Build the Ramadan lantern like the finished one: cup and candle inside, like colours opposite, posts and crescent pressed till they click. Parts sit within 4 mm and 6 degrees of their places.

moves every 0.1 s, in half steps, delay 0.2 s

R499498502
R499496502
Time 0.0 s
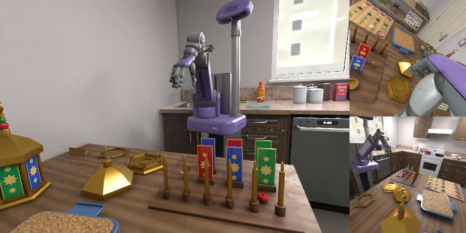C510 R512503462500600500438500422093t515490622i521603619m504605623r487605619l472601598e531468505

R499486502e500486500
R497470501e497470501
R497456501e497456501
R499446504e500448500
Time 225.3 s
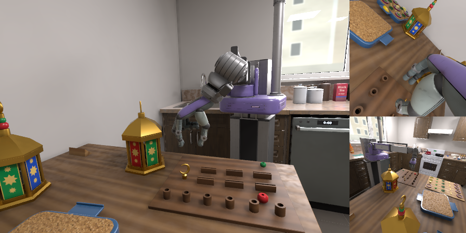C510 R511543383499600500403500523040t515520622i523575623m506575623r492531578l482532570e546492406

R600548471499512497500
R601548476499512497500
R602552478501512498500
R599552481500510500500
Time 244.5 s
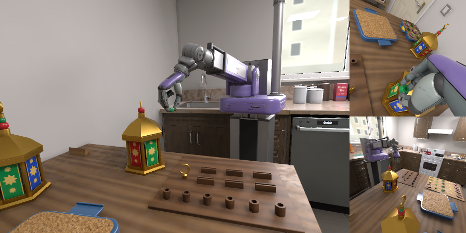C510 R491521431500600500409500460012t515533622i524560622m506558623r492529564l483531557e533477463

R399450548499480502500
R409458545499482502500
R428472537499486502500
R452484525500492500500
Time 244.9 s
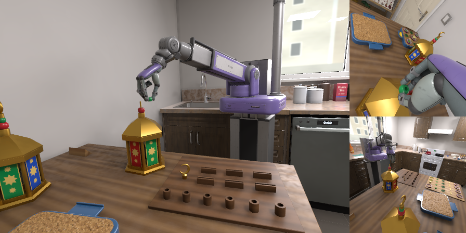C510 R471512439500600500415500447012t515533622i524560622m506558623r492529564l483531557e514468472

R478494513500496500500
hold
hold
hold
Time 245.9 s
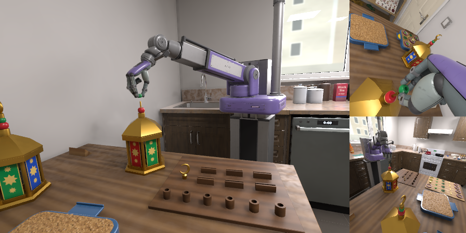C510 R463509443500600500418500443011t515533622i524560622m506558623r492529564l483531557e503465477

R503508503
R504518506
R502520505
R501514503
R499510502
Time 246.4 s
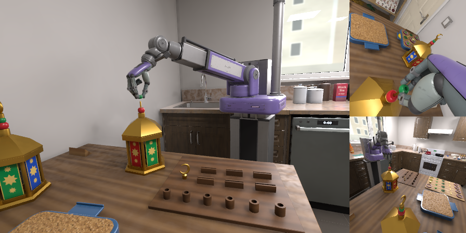C510 R463511444500600500418500443011t515533622i524560622m506558623r492529564l483531557e504466477

R501508503
hold
hold
hold
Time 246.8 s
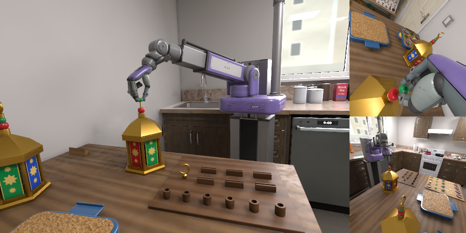C510 R463513444500600500418500443011t515533622i524560622m506558623r492529564l483531557e504468477

R502510501
R502522501
R499526502
R499522502t501506498i499497500m500495498
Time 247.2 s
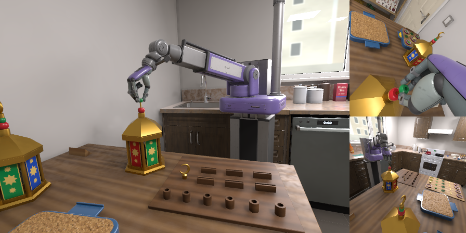C510 R463514444500600500418500443011t515533622i524560622m506559623r492529564l483531557e504469477

R501514503t500502499i500499500m500498499r500500499
Rt499500500i500500499m500501500r500499500
Rt499500500i500501500r499500500
Rt500499500i500501500m500501500r500500499
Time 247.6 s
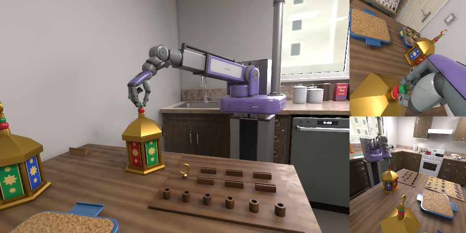C510 R463519444500600500418500443012t515532622i524561623m506559623r493529564l483531557e504473477

Ri500502500m500501500r500500499
Rt500497500i500503500m500503500
Rt500494500i500508500m500509500r500500503l500500504
Rt500493500i500509500m500511499r499501506l500500505
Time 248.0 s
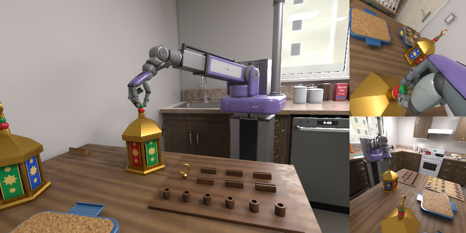C510 R463519444500600500418500443015t515531622i524562623m506561623r493528564l483531557e504473477

Rm500507499l500501509
Rt500498500r499502508l500500505
Ri500499500l500500503
R501494503i500499500l500500502
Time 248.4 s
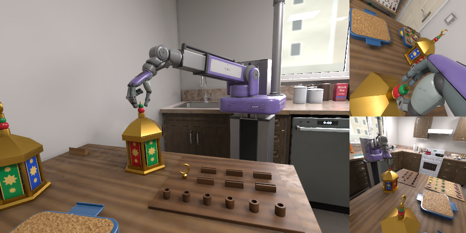C510 R463519444500600500418500443032t515524622i524571623m506571623r492529570l483531562e504473477

R501476503r500501503l500501506
R502458501t500503500m500499500
R510456491500492500500t500506500i500497500m500496500
R522468481500480500500
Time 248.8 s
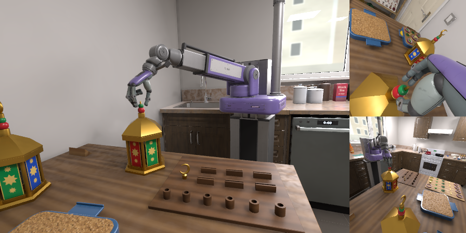C510 R463517444500600500418500443032t515524622i524571623m506571623r491531576l482531567e504472478

R544500463500462500500t500504500i500497500m500496500
R560530448500448500500i500497500m500497500
R570556438498440499500i500499500m500501500
R572568437498440499500t501505499i499499500m500498500r500500498l500501500
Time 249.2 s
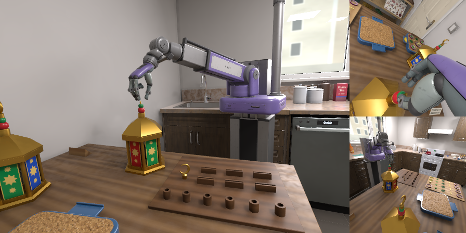C510 R467512440500600500426500433023t515529622i524568623m506567623r491531578l482532570e505467476

R572574437498440499500t500501500m500499500r500500499l500501501
R571576437500440500500t500501500i500501500m499500500
R567582440500440500500t500498500i500498500m500499500r500500501
R567584442499442497500m500499500l500500501
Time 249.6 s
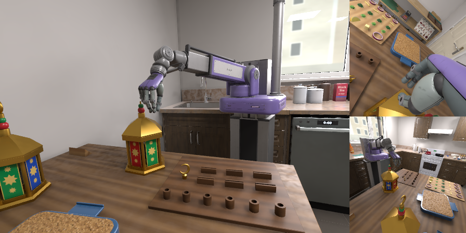C510 R481524428500600500458500409018t515533622i523566623m506565623r491531578l482532570e509478470

R563588445499446497500i500498500
R560590448498450499500r500500499
R553594456498456499500
R544592463498462499500
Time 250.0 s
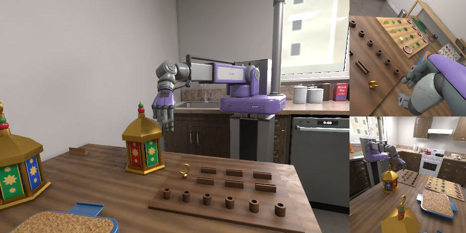C510 R494541416500600500495500400018t515531622i523565623m506564623r491532579l482532570e510491461

R528576476501474498500
R516554487500486500500
R506528496
R502510501
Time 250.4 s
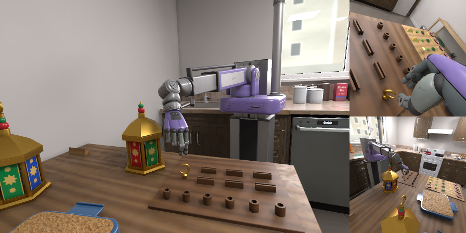C510 R503558408500600500521500402019t515531622i523565623m506564623r491532578l482532570e510506453

hold
R500498504
hold
hold
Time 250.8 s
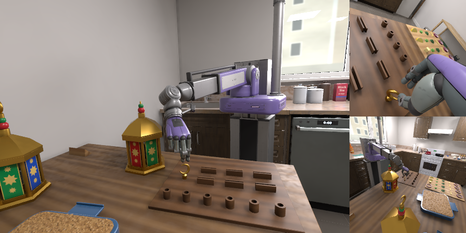C510 R503562407500600500523500403019t515531622i523565623m506564623r491532578l482532570e511509452

hold
R499496502
hold
hold
hold
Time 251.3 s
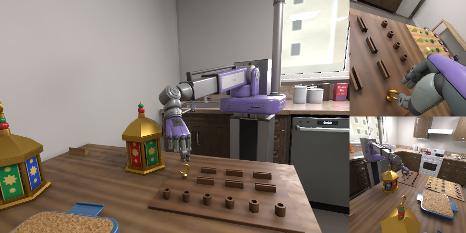C510 R503562407500600500523500403019t515531622i523565623m506564623r491532578l482532570e511509452

R499518504500490500500
R500540504500482500500
R499558504
R501560503500494500500
R501550503
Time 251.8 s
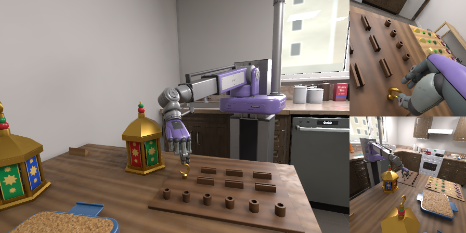C510 R503566408500600500529500404019t515531622i523565623m506564623r491532578l482532570e509512451

R501536503
R499516502
R499504502
hold
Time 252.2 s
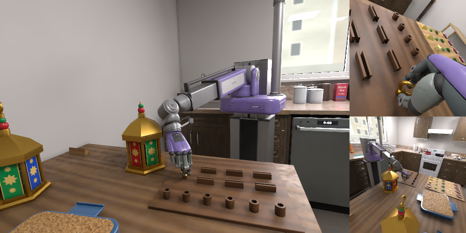C510 R503576408500600500531500405019t515531622i523565623m506564623r491532578l482532570e508521451

R501498503t500503500i500498500m500497500
Rt500504500i500496499m500496500
Rt500504500m500496500
Rt500504500i500497499m500496500
Rt500503500i500500501m500496500
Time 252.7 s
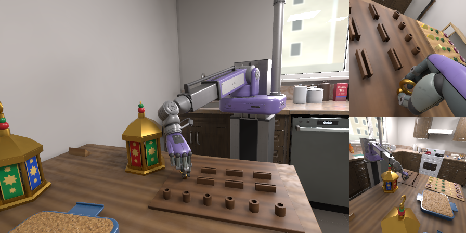C510 R503577408500600500531500405014t515533622i523563623m506562623r491532578l482532570e508522451

Rt500503500m500496500
Rt500504500i500500501m500496500
Ri500497499m500495500
Rt500499500i500496499m500501500
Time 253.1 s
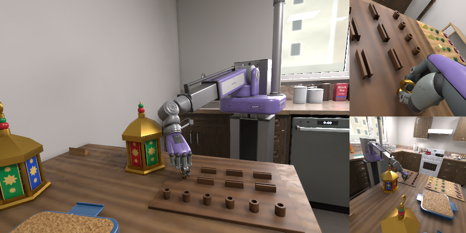C510 R503577408500600500531500405007t515537622i523561623m506557623r491532578l482532570e508522451

Rt500503499i500499500m500499499
Rt500508497i500499500m500497498r500499497l501500499
Rt501513495i499497499m500494497r500499496l501499496
Rt501511496r500499496l502499496
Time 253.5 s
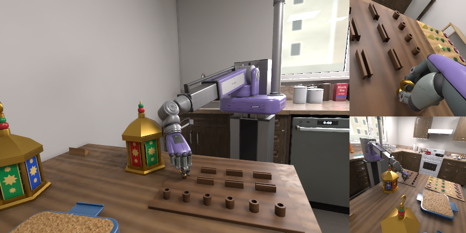C510 R503577408500600500531500405006t515537622i524559622m506556623r491532578l482532570e508522451

Ri499496499r500499496l502499496
R499488502r500499496l502500496
R499470502r500499496l501499496
R493444508498504499500m499493497r500499496l501499496
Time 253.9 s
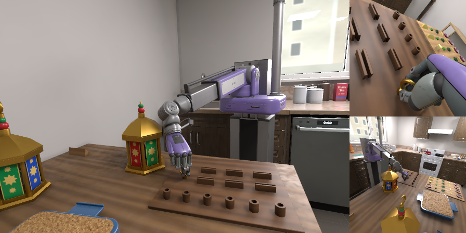C510 R503577408500600500531500405004t516539622i523560622m507556623r492531574l483531566e508522451

R480420520498510499500r500499496l500499496
R467404532500518500500r500499496
R457398542500524500500r500499496
R450398548500526500500r500500496l501501498
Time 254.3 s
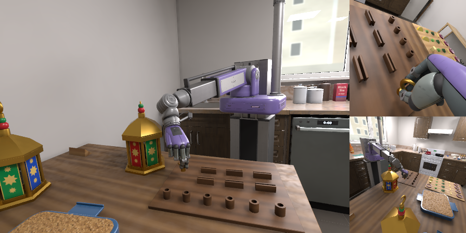C510 R502568409500600500528500404004t516539622i523560622m507556623r492529570l484530560e508514453

R447398551500528500500
R445398550500530500500r500500497l500501499
R447400551500530500500
R444402554500530500500r500500497
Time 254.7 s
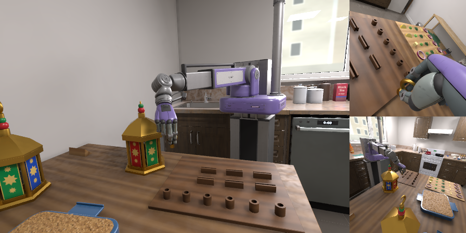C510 R492548418500600500512500401004t516539622i523560622m507556623r492529566l484531557e504497462

R444404554500532500500
R441404555500532500500
R441406555500532500500
R439408556502532501500
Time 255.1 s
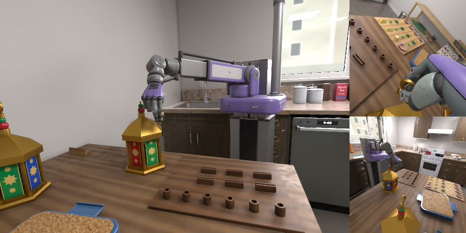C510 R481529427500600499491499400004t516539622i523560622m507556623r492529564l483531557e500481471

R439414556502534501500
R444432552500530500500
R459462540500524500500
R473484526500516500500
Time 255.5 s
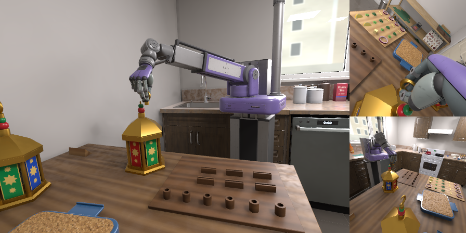C510 R469511438500600500469500405004t516539622i523560622m507556623r492529564l483531556e495466479

hold
R496498505
hold
hold
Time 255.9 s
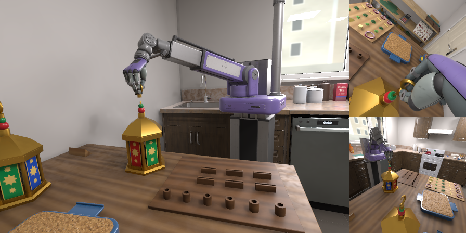C510 R463506444501600500457500410004t516539622i523560622m507556623r492529564l483531556e492462483

hold
hold
R502498501
R502500501
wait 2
R502498501
hold
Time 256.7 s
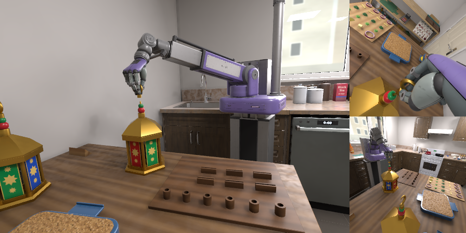C510 R463506444500600500457500409004t516539622i523560622m507556623r492529564l483531556e492462483

R502498501502498501500
R502500501504488501500
R502504501506480500500
R502508501508474501500
R503508499509474499500
R502504501504482500500
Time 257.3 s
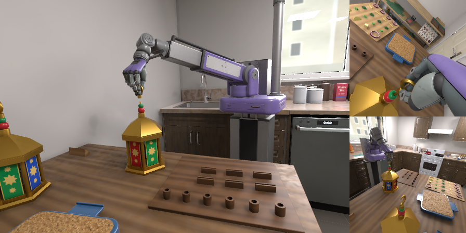C510 R463507444500600503466503406004t516539622i523560622m507556623r492529564l483531556e491462482

hold
R503498503500498500500
hold
hold
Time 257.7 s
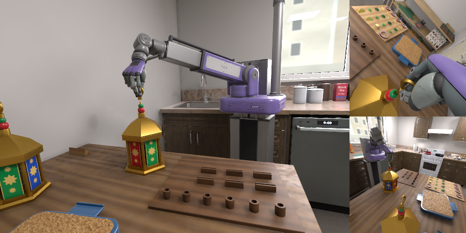C510 R463508443499600506476505403004t516539622i523560622m507556623r492529564l483531556e488462481

R499500502
R499502502
R499504502t500509496
R501506503
R501508503
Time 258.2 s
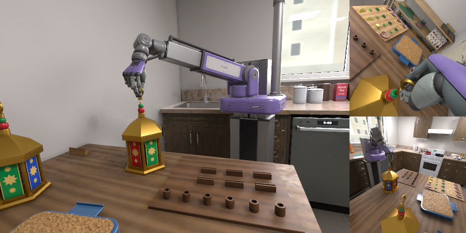C510 R463508443499600506476506403004t516539622i523560622m507556623r492529564l483531556e488463481

R502508501
hold
hold
R501498503
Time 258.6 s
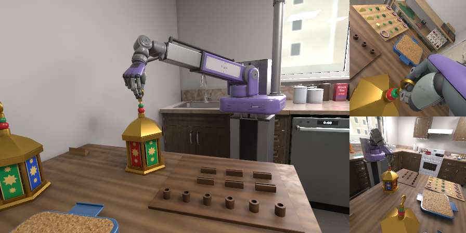C510 R463510443499600506476506403004t516539621i523560622m507556623r492529564l483531556e488464481

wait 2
R501504503
R501508503t500507498i500497499m499495498
Rt500502500i500499500m500498500r500500499
Rt500499500i500501500m500501500r500499500
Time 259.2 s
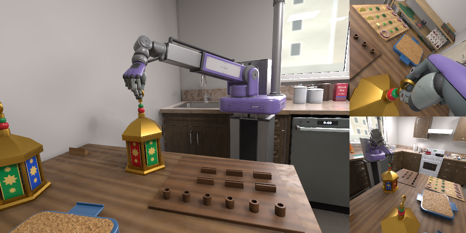C510 R463511443499600506476506403004t516539621i523560622m507556623r492529564l483531556e488465481

R500498500r499500500
Rt500500499i500501500m500501499r500501500
Rt500499500i500501500m500501500r500501500
Rt500497500i500503500m500503500r500500499
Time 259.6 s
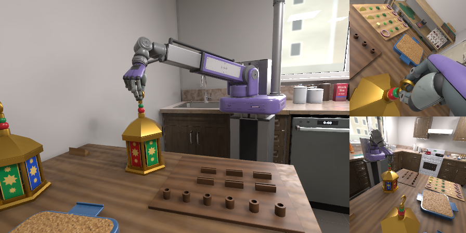C510 R463512443499600506476506403007t516537622i524561623m506557623r492528565l483531557e488465481

Rt500493500i500506500m500507500r500500503l500500503
Rm500507500r499501505l500500504
Rm500505500r499501506l500500509
R501494503l500500505
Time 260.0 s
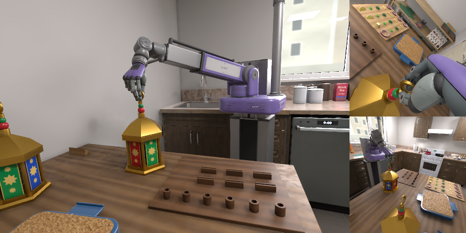C510 R463512443499600506476506403013t515534622i524564623m506560623r492529565l483531557e488465481

R501476503i500499500r500501503l500501507
R501452503i500498500r500501503l500501506
R502438501r500501503l500501506
R501438496497500501500r500501503l500501502
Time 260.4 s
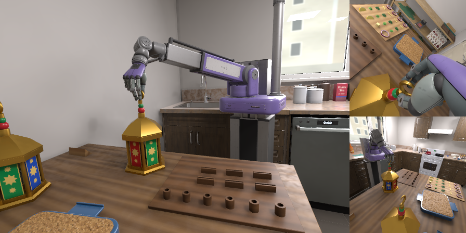C510 R463510443499600506476506403021t515530622i524567623m506565623r492530573l482531564e488464481

R503454493486500503500r500500502l500501502
R504474489474502505500l500501502
R504488484465502508500
R503494480460502509500
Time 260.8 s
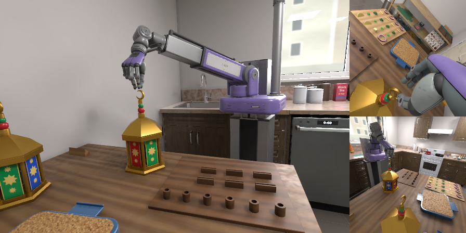C510 R463499442498600503476502403020t515530622i524565623m506565623r492531577l482532569e488456481

R504496478458502510500
R506496477458504510500
R506496477458504510500
R505496481463502508500
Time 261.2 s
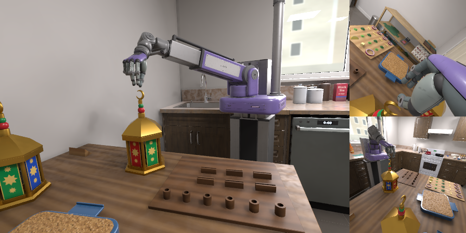C510 R464498437493597478475477406020t515530622i524565623m506565623r492531578l482532570e492462487

R502498488474502505500
hold
R500498500497500501500
hold
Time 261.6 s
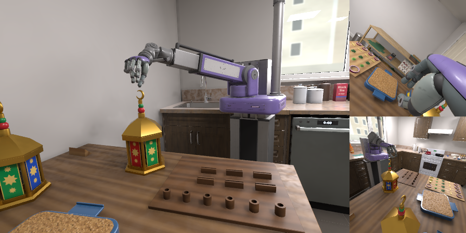C510 R465497432487589456475454415020t515530622i524565623m506565623r492531578l482532570e496470491

hold
Rt504501501i501505501m500501500
Rt527514498i502525500m500512503r499503505l500501502
Rt545531487i503552489m500542501r496522530l497506514
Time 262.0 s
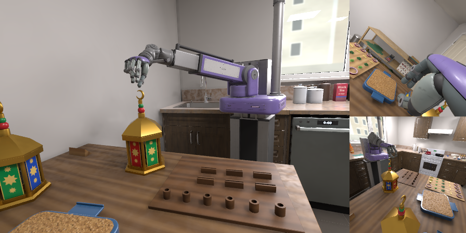C510 R464497432487588455475453415020t516530622i524565623m506565623r492531578l482532570e496471491

Rt544548471i502559477m499566487r490570538l488536531
Rt520555459i501545474m498561478r492596513l480573518
Rt494547462m498537479r495583484l482577494
Rt488527478i500509491l488550480
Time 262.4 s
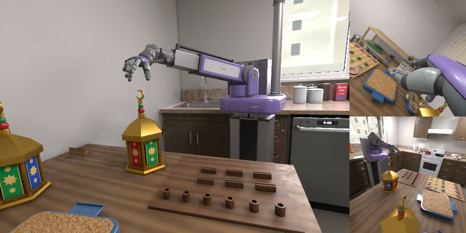C510 R464497432487588455475453415039t567567603i527623609m506620619r485576618l476554597e496471491

Rt493509493m499509491l498520485
Rt495502501i500503497m500507493r500506494
R501510503t496501501i500503497r500502498l500502498
R502530501i500503497r500502499
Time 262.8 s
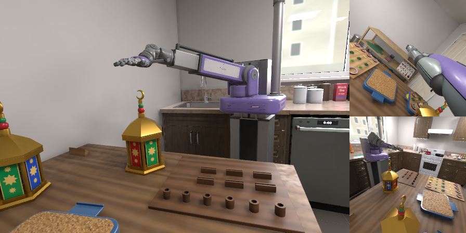C510 R464497432487588455475453415024t559603574i527638595m504647601r482639595l460619582e496471491

R502552501l500501499
R502566501m500501499l500501499
R499572502
R501574503r500501499
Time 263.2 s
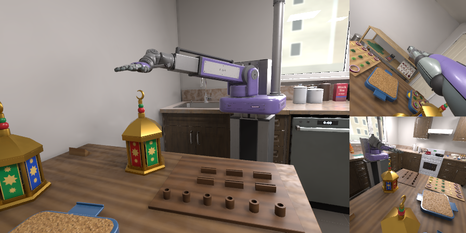C510 R465504432487588455475453415026t555604575i527641592m505650597r482642593l460620581e496475491

R501568503r501500500
R501562503
R499548502
R499534502
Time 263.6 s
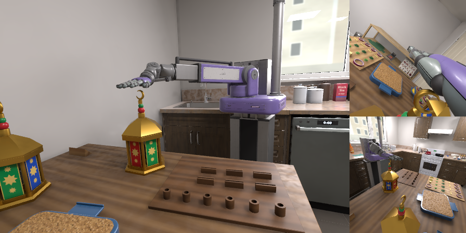C510 R465518432487588455475453415027t555604575i527641592m505651596r482642592l460621580e496487491

R502522501
R502524501
R498530499
R496532499
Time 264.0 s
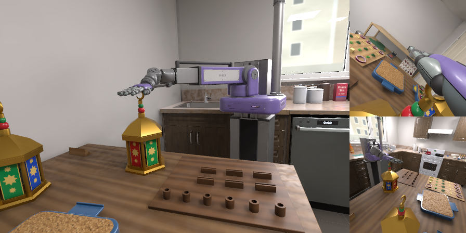C510 R465523432486589456476454415027t555604575i527641592m505651596r483642593l460621580e496492491

R494534498
hold
hold
hold
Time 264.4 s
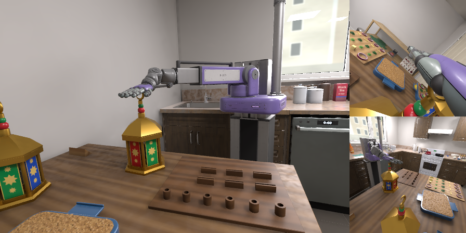C510 R465524433485590458476456414027t555604575i527641592m505651596r483642593l460621580e497493491

hold
R495508496
R495486496
R495452496
R501418498
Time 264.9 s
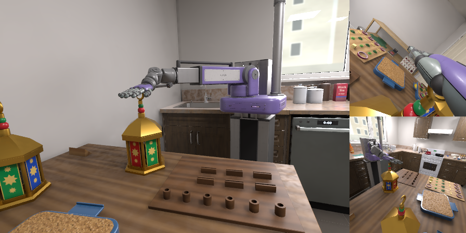C510 R465524433485590459476457413027t555604575i527641592m505651596r483642593l460621580e497492490

R517400500
R539404499
R568432495
R590462493
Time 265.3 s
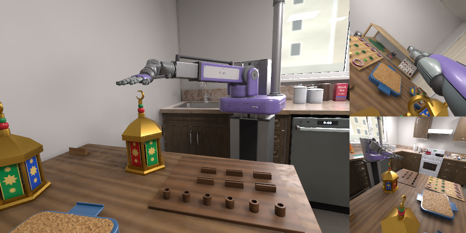C510 R465511432487589456475454415027t555604575i527641592m505651596r483642593l460621580e497482491

R601482493
R594488494
R572492497
R550496497
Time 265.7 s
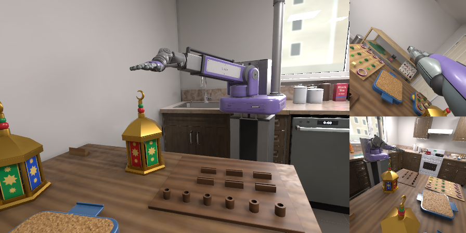C510 R481502431487588455475453415027t555604575i527641592m505651596r483642593l460621580e512475491

R524498498
R509498499
hold
hold
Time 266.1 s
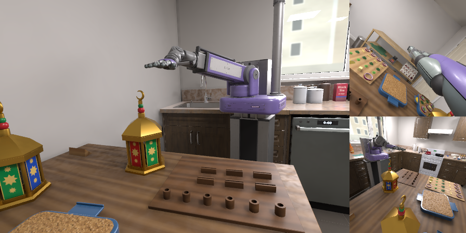C510 R492501430487588455475453415027t555604575i527641592m505651596r483642593l460621580e522475492

hold
hold
hold
hold
